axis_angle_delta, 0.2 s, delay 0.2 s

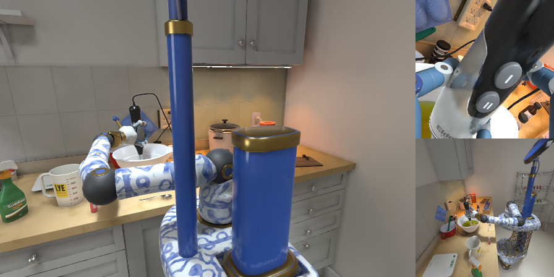R 581 175 251, 75 -65 -6, -65 -76 6, 63, tips 0 -39 149, 30 23 146, -37 20 147. Base. Camera -542 294 497, 89 -38 -25, -39 -92 -1

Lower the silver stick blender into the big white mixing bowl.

position: 0.0 0.0 -0.2; rotation: 0.55 0.61 -0.57 0.1; gripper: 6.9; thumb: 0.0 -1.2 0.0; index: 0.1 0.0 0.0; middle: 0.5 -0.4 -0.1
base: 0.0 0.0 0.0
